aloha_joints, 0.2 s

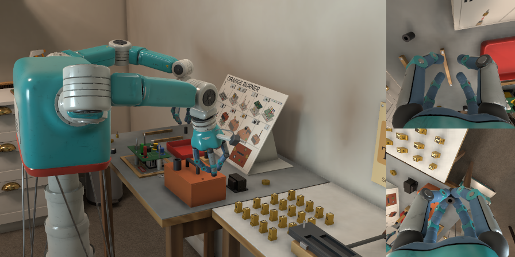R joints 83 124 -86 128 -73 62 38, 325 -472 169, 25 12 -96, -92 33 -20, 8, tips 0 -10 122, 11 0 123, 0 11 123, -11 0 122. L joints 86 53 -82 88 -85 80 0, 519 229 86, 0 -1 -100, 62 -78 1, 35, tips 0 24 123, 23 0 123, 0 -24 123, -24 0 123. Torso joints 390. Base. Camera -177 -1521 638, 37 88 -30, 92 -39 0
[1.496, 0.933, -1.427, 1.541, -1.476, 1.398, -0.002, 0.27, 0.000, 0.024, 0.123, 0.023, 0.000, 0.123, 0.000, -0.024, 0.123, -0.024, 0.000, 0.123, 1.449, 2.159, -1.500, 2.236, -1.274, 1.083, 0.662, 0.06, 0.000, -0.010, 0.122, 0.011, 0.000, 0.123, 0.000, 0.011, 0.123, -0.011, 0.000, 0.122, 0.390, 0.000, 0.000, 0.000]

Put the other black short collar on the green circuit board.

[1.460, 0.944, -1.428, 1.403, -1.478, 1.389, -0.162, 0.28, 0.000, 0.024, 0.123, 0.024, 0.000, 0.123, 0.000, -0.024, 0.123, -0.024, 0.000, 0.123, 1.454, 2.058, -1.453, 2.298, -1.267, 1.105, 0.593, 0.00, 0.000, 0.007, 0.111, -0.015, 0.000, 0.104, 0.001, -0.016, 0.103, 0.014, 0.000, 0.105, 0.391, 0.000, 0.000, 0.000]
